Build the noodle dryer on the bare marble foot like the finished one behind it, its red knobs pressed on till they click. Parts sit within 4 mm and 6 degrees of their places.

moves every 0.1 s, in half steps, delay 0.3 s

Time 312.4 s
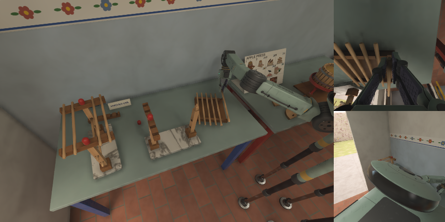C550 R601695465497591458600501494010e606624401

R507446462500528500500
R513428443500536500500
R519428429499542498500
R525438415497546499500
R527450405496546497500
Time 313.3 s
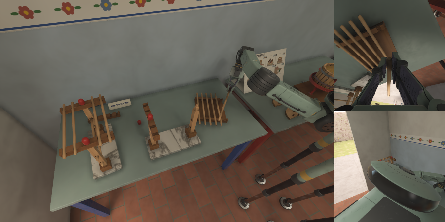C550 R607675441477591465585501447010e601604372

R510534398499548498500
R500548405497548499500
R493552422497542499500
R491548444497534499500e503544419
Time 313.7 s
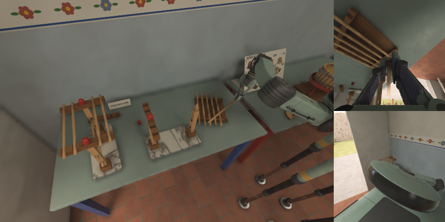C550 R612676417465591476560501420010e601602347

R494528471499518498500e498540454
hold
hold
R500500500
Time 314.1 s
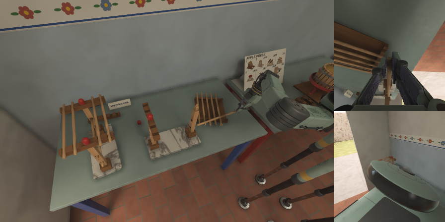C550 R610686403461591486534500406010e602610329

hold
R496500497501500502500
R491500496
R490500494
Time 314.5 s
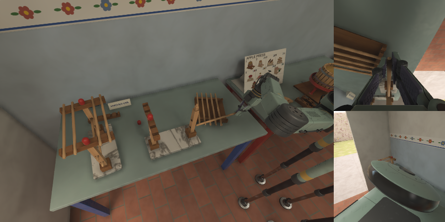C550 R610686402461591486534500406010e602610329

R490500494
R491500496498502501500
R491500496
R489500497
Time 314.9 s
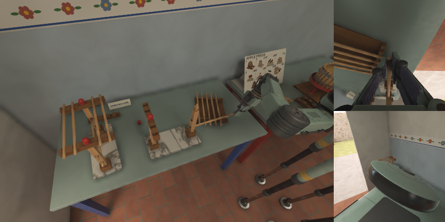C550 R608686401460591486534501406010e603610327

R489500497
R491500496
R492498497
R495498498
